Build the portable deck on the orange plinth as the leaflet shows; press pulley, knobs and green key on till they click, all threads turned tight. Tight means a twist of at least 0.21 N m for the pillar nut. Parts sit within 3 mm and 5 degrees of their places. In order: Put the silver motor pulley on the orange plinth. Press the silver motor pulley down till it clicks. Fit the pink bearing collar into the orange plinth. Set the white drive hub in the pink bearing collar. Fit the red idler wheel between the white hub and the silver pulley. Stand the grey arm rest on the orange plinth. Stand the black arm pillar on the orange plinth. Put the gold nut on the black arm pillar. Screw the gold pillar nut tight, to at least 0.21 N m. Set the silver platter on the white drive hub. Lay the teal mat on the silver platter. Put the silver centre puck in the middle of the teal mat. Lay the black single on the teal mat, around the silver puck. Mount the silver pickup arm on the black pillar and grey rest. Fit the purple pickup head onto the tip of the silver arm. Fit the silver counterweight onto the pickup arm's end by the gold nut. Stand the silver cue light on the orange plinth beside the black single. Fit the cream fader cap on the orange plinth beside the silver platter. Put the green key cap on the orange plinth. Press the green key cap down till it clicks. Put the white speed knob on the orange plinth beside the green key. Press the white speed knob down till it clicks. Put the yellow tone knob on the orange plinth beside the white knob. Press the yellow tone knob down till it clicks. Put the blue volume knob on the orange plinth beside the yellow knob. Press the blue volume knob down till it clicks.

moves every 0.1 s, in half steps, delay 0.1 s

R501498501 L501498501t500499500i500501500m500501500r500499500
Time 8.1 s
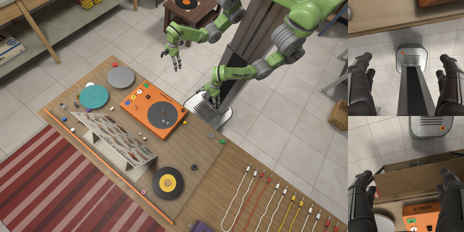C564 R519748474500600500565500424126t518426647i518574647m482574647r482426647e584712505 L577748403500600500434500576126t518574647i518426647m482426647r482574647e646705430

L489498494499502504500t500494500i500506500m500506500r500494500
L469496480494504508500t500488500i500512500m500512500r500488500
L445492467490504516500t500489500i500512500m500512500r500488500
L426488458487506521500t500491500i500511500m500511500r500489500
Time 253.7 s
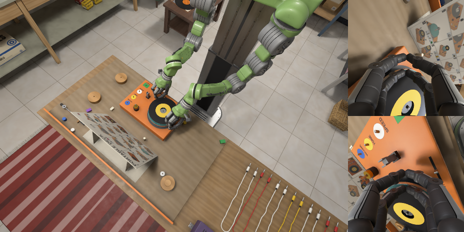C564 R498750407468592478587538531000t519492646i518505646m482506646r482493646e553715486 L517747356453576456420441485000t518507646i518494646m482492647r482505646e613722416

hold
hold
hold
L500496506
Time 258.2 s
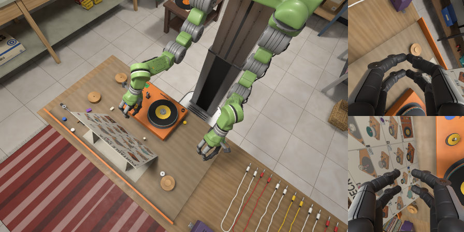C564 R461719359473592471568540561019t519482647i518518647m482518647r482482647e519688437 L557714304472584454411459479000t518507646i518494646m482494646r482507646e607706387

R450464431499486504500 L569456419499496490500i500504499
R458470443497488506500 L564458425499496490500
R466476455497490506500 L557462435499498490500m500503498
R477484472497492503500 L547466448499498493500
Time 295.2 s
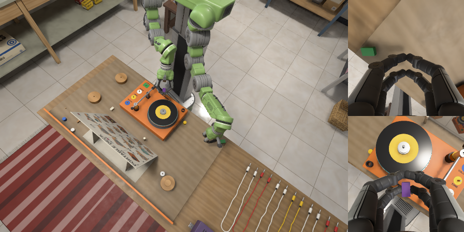C564 R508736405497591458400500506000t518492642i518503640m482514645r482486645e495719496 L578761342500600500401500486000t518507646i518494646m482494646r482507646e562722415

Rt500491503i500511505m500499500r500501500 B498502495
B497503493
Rt500498501i500503501m500493498r500507498 B497504490
Rt500510496i500488494m500482492r500518492 B496505487
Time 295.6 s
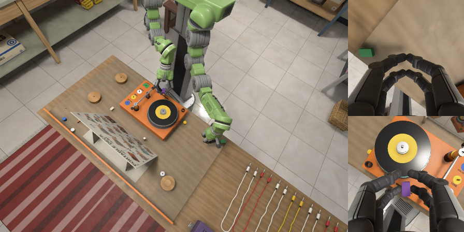C564 R507736405497591458400500507012t518485645i518512645m482515646r482484646e496719497 L576761341500600500401500487000t518507646i518494646m482494646r482507646e562722414

Rt500516493i500479489m500475488r500525488 B495506486
Rm500476488 B495507485
Rt500505498i500493497m500481491r500519491 B495507483
Rt500497501i500503501m500491496r500509496 B494508482
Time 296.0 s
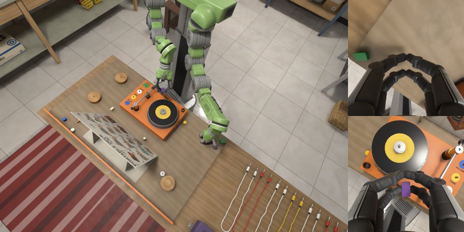C564 R506736406495591458401500512000t518492642i518503641m482514645r482486645e498719498 L572761339500600500400500491000t518507646i518494646m482494646r482507646e561722412

Rt500491503i500511505m500499500r500501500 B493508482
Rt500492503 B494508482
Rt500498501i500503502m500493498r500507498 B494507483
Rt500510496i500488494m500482492r500518492 B495507484
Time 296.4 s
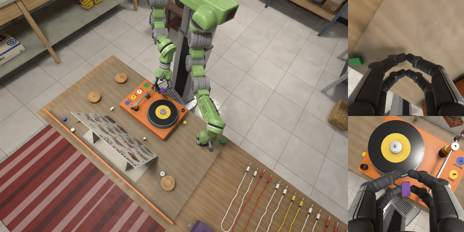C564 R504736407493591458401500517012t518485645i518512645m482515646r482484646e501719499 L567761337500600500400500496000t518507646i518494646m482494646r482507646e559722410

Rt500516493i500479489m500475488r500525488 B495506485
B496506486
Rt500505498i500493497m500481491r500519492 B496505488
Rt500497501i500503501m500491496r500509496 B496504490
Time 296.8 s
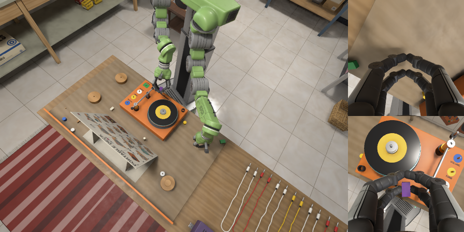C564 R502736407491591459402500521000t518492642i518503641m482514645r482486645e503719500 L562761335500600500400500501000t518507646i518494646m482494646r482507646e558722409

Rt500491503i500511505m500499500r500501500 B497503493
B498502495
Rt500498501i500503502m500493498r500507498 Lr500496499
Rt500510496i500487494m500482492r500518492 Li500503499 B500500498
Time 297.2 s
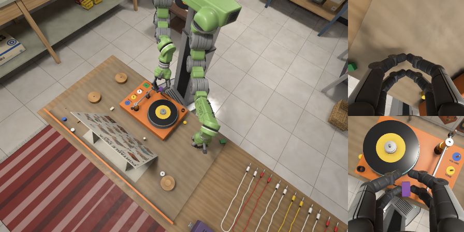C564 R502736408490591459403500523012t518485645i518512645m482515646r482484646e505719500 L560761334500600500400500503000t518507646i518494646m482494646r482507646e557722408

Rt500516493i500478488m500475487r500525488 B499501497
Ri500482490 B498503494
Rt500505498i500492496m500480491r500520491 B497504491
Rt500498501i500502501m500490496r500510496 B496505489
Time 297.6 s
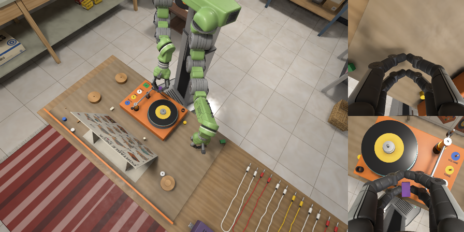C564 R501736408490591459403500524000t518492642i518503641m482514645r482486645e505719500 L559761334500600500400500504000t518507646i518494646m482494646r482506646e557722408

Rt500491503i500511504m500499500r500501500 B495505487
Rt500492503i500511504 B495506485
Rt500497501i500504502m500494498r500506498 B495507484
Rt500509497i500489495m500483493r500517493 B494508483
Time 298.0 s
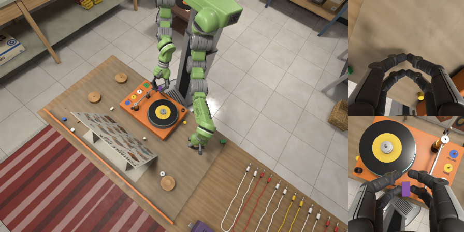C564 R500736409488591459404500528012t518485645i518512644m482515646r482484646e508719501 L555761332500600500400500508000t518507646i518494646m482494646r482506646e556722406

Rt500516493i500479489m500475488r500525488 Lr500497498 B494508482
Rm500476488 B494507482
Rt500505497i500492496m500480490r500520490 B494507483
Rt500498501i500502502m500490496r500510496 Lr500497499 B494507483
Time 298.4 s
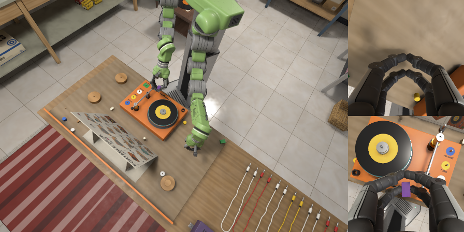C564 R499736410486591460405500532000t518492642i518503640m482514645r482485645e511719501 L549761330500600500401500513000t518507646i518494646m482494646r482507646e554722405

Rt500491503i500511505m500499500r500501500 B495507484
B495506485
Rt500497501i500504501m500494498r500506498 B496506487
Rt500509497i500489495m500483493r500517493 B496505489
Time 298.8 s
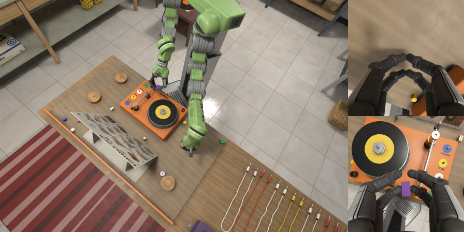C564 R497736411484591461407500537011t518485645i518512645m482515646r482484646e513719502 L544761329500600500401500517000t518507646i518494646m482494646r482507646e552722403

Rt500516493i500479489m500475488r500525488 B497503492
Ri500482491m500476488 B498502495
Rt500506497i500492496m500480490r500520490
Rt500498501i500502501m500490496r500510496 B500501498
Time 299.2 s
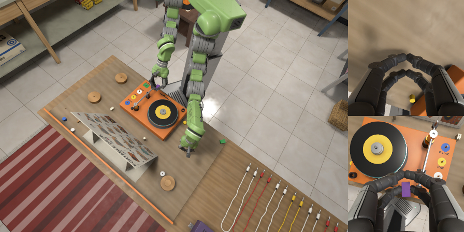C564 R497736412483591461408500538000t518492642i518503641m482514645r482485645e515719502 L542761329500600500402500519000t518507646i518494646m482494646r482507646e552722403

Rt500492503i500511505m500499500r500501500 B499501497
Rt500492503 B498502495
Rt500498500i500503501m500493497r500507497 B497503493
Rt500509496i500488494m500482492r500518492 B497504490
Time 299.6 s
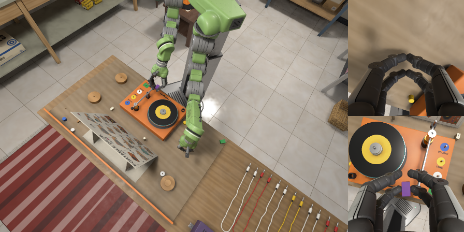C564 R496736412483591461408500539011t518485645i518512645m482515646r482484646e516719502 L541761329500600500402500520000t518507646i518494646m482494646r482507646e551722402

Rt500516493i500479489m500475488r500525488 B496505488
Rm500476488 B495506486
Rt500505498i500493497m500481491r500519492 B494507484
Rt500497501i500503501m500491496r500509496 B494507483
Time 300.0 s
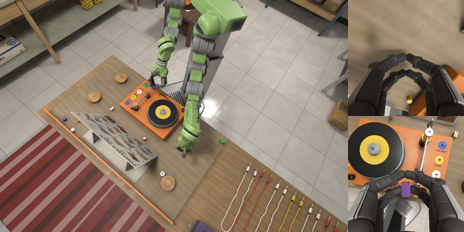C564 R496736413482591462410500543000t518493642i518504641m482514645r482486645e518719502 L537761328500600500403500524000t518507646i518494646m482494646r482507646e550722401

Rt500491503i500511505m500499500r500501500 B494508482
B494508482
Rt500498501i500503502m500493498r500507498 B494508482
Rt500509496i500488494m500482492r500518493 Lr500496499 B494507483
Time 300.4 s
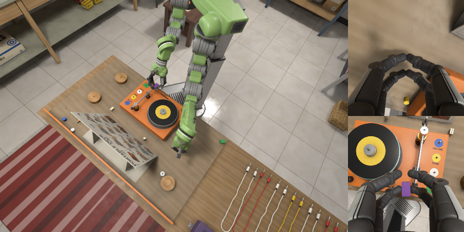C564 R494736414480591463412500547012t518485645i518512645m482515646r482484646e521719502 L531761327500600500404500529000t518507646i518494646m482494646r482507646e548722400

Rt500516493i500478488m500475487r500525488 B495507484
Ri500482490m500476488 B495506485
Rt500508496i500489494 Li500504498 B496506486
Rt500501500i500498500m500486494r500514494 B496505488
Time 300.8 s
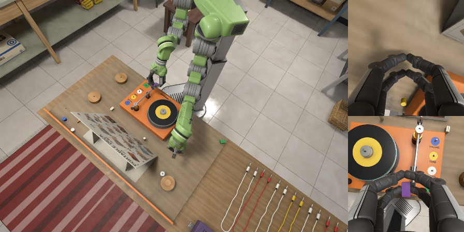C564 R493736415478591464414500551000t518492642i518503641m482514645r482486645e524719502 L526761327500600500406500533000t518507646i518494646m482494646r482507646e546722399

Rt500494503i500508504m500496499r500504499 B497504490
Rt500491503i500511504m500499500r500501500 B497503493
B498502495
Rt500504498i500495498m500488495r500512495
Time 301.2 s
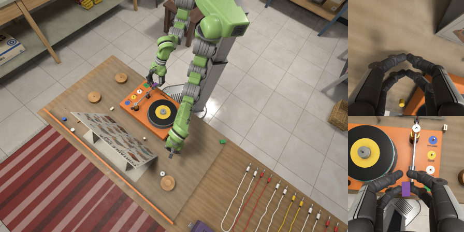C564 R493736416477591464415500553009t518486645i518511644m482515646r482484646e526719502 L523761327500600500406500535000t518507646i518494646m482494646r482507646e545722398

Rt500514494i500482491m500478489r500523489 B500501498
Rt500516494i500479490m500475488r500525488 B499502496
Rt500510496i500486493 B497503492
Rt500501500i500497499m500485494r500515494 B496504489
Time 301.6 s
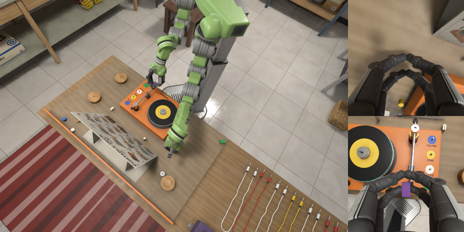C564 R492736416477591465416500554000t518493642i518504641m482514645r482486645e526719502 L522761327500600500407500536000t518507646i518494646m482494646r482507646e544722398

Rt500494502i500506503m500495498r500505498 B495506487
Rt500491503i500511504m500499500r500501500 B495507485
B494507483
Rt500503499i500497499m500489496r500511496 B494507482
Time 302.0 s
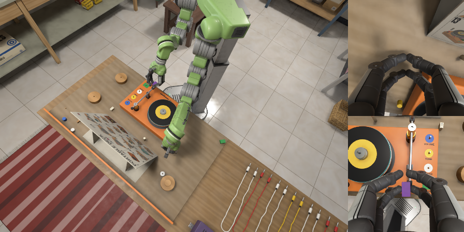C564 R492736417475591465418500557008t518486645i518510644m482515646r482484646e528719502 L518761327499600500408500540000t518507646i518494646m482494646r482507646e543722397

Rt500513494i500483492m500479490r500522490 B494507483
Rt500516493i500479489m500475488r500525488 B495507484
Rt500510495i500485492m500476488 B496506486
Rt500502500i500497499m500485494r500515494 Li500503499 B496505489
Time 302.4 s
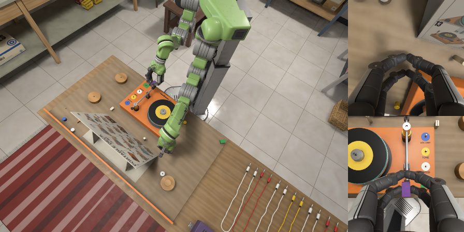C564 R490736419474591467421500561000t518492642i518504641m482514645r482486645e531719501 L512761327500600500410500544000t518507646i518494646m482494646r482507646e541722396

Rt500494502i500506503m500495498r500505498 B497503492
Rt500491503i500511504m500499500r500501500 B498502495
Rt500494502i500509503m500498499r500502499 Lr500497499
Rt500504499i500495498m500487495r500513495 Lr500497498
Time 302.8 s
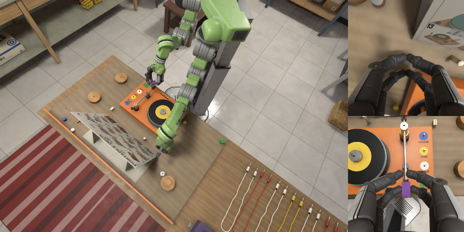C564 R490736419473591467422500563008t518486644i518510644m482515646r482484646e533719501 L510761328500600500411500546000t518507646i518494646m482494646r482507646e540722395

Rt500514494i500481491m500477489r500523489
Rt500515493i500480489m500475488r500525488 Lm500503499
Rt500509496i500488494m500477489r500523489
Rt500501500i500499500m500487495r500513495 Lr500497499
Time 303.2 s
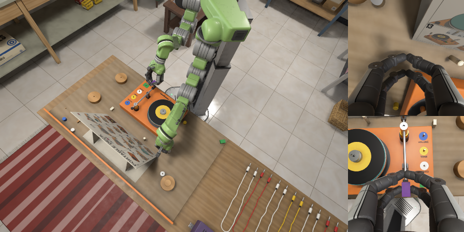C564 R490736419473591467422500563000t518492642i518503641m482514645r482486645e533719501 L510761328500600500411500546000t518507646i518494646m482494646r482507645e540722395

Rt500493503i500509504m500497499r500503499
Rt500492503i500511504m500499500r500501500
Rt500494502i500508503m500498499r500502499
Rt500505498i500494497m500487495r500513495
Rt500514493i500481490m500477489r500523489
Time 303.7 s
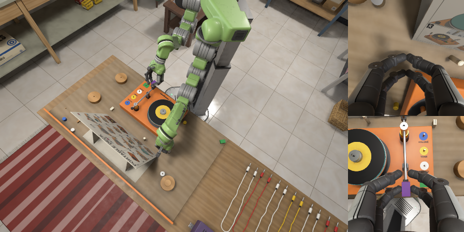C564 R490736419473591467422500563011t518485645i518512645m482515646r482484646e533719501 L510761328500600500411500546000t518507646i518494646m482494646r482507646e540722395

R501502501t500515493i500480490m500476488r500525488
R501514499500498500500t500509496i500487494m500477489r500523489
R503522497t500501500i500499500m500487495r500513495
R503516500t500493503i500509504m500497499r500503499
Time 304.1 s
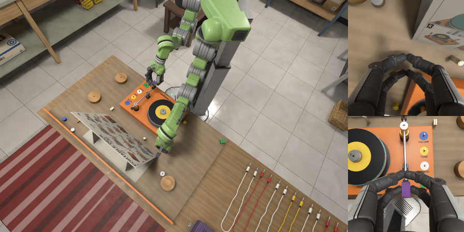C564 R490737419473591467422500563000t518492642i518503641m482514645r482486645e533719501 L510761328500600500411500546000t518507646i518494646m482494646r482507646e540722395

Rt500492503i500511504m500499500r500501500
Rt500494502i500508503m500498499r500502499
Rt500505498i500493497m500487495r500513495 Lr500496499
Rt500514494i500481491m500477489r500523489
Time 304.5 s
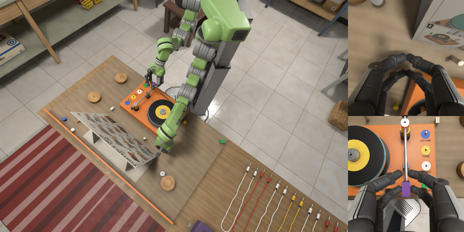C564 R490739419474591467422500562011t518485645i518512644m482515646r482484646e533720501 L510761328500600500411500546000t518507646i518494646m482494646r482507646e540722395

Rt500515493i500480490m500476488r500525488
Ri500487493 Li500504498m500504498
Rt500506497i500492496m500479491r500521491
R501500501t500499501i500501501m500489496r500511496
R501504501t500492503i500511504m500499500r500501500
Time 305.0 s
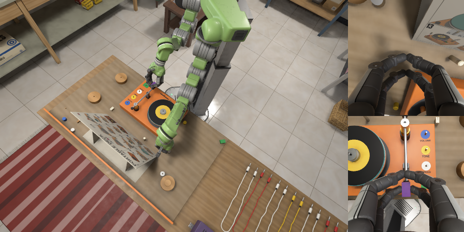C564 R490739419474591467422500562000t518492642i518503641m482514645r482486645e533720501 L510761328500600500411500546000t518507646i518494646m482494646r482506646e540722395

R501508501t500492503i500511504r500501500
R500510503t500495501i500507502m500496499r500504499
R501510504t500507497i500491496m500485494r500515494
R503508503t500515493i500479490m500476488r500524488
